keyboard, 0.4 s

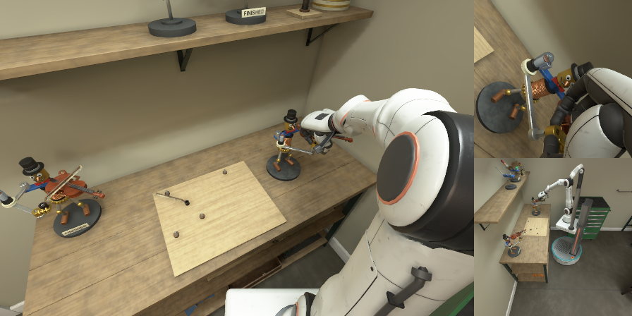R 300 552 617, 30 93 20, -48 -4 87, 6, tips 24 46 154, 26 83 157, 9 64 89, -15 61 80, -31 60 72. Base. Head 0 45. Camera 803, 0 71 71, 100 0 0

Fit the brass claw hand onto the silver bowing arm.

> a2 s1 x6
